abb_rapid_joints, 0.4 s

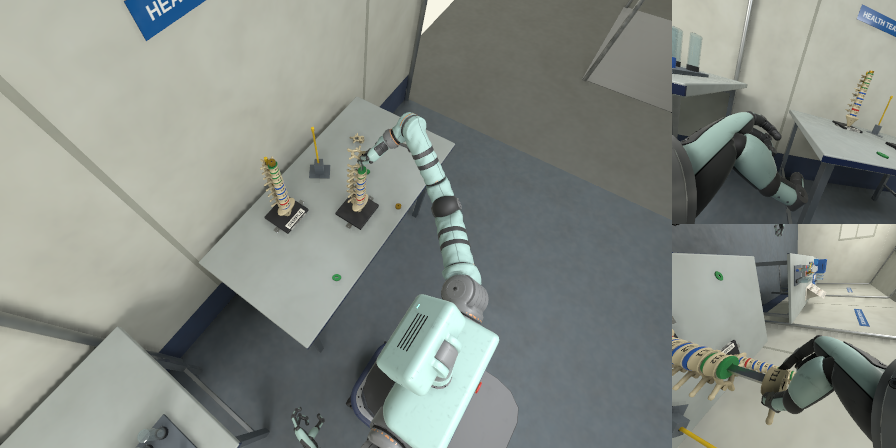R joints 62 68 9 63 130 -117 -60, 599 -479 1099, 69 -4 -73, 5 100 -2, 21, tips 13 14 104, 13 58 105, 6 37 53. L joints -32 11 17 122 120 -55 -8, 296 268 764, 37 -85 -39, -93 -31 -20, 34, tips 13 -7 93, 13 -72 93, 5 -37 62. Torso joints 179. Base. Camera 200 171 2056, 30 -35 -89, -81 -59 -4
T_ROB_R: MoveAbsJ [62.2,68.0,9.0,62.9,130.5,-117.4,-60.5], vmax, fine, tool0;
T_ROB_R: g_MoveTo 21.3;
T_ROB_R: Set_thumb [13.2,14.1,104.3];
T_ROB_R: Set_index [13.0,58.5,105.2];
T_ROB_R: Set_middle [5.6,37.5,52.5];
T_ROB_L: MoveAbsJ [-31.8,11.4,17.5,121.8,120.0,-54.6,-8.1], vmax, fine, tool0;
T_ROB_L: g_MoveTo 34.4;
T_ROB_L: Set_thumb [12.8,-7.1,93.2];
T_ROB_L: Set_index [13.1,-71.5,93.4];
T_ROB_L: Set_middle [5.1,-36.7,62.3];
Set_torso [179.0];
Set_base [0.0,0.0,0.0];

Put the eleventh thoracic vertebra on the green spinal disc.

T_ROB_R: MoveAbsJ [60.3,67.4,9.9,64.0,129.9,-116.4,-61.2], vmax, fine, tool0;
T_ROB_R: g_MoveTo 5.8;
T_ROB_R: Set_thumb [14.7,31.4,101.1];
T_ROB_R: Set_index [14.6,42.5,100.6];
T_ROB_R: Set_middle [5.6,37.0,53.2];
T_ROB_L: g_MoveTo 34.5;
T_ROB_L: Set_thumb [13.6,-7.1,92.8];
T_ROB_L: Set_index [13.1,-71.7,93.4];
T_ROB_L: Set_middle [5.1,-36.5,62.4];
Set_base [0.1,-0.1,0.0];
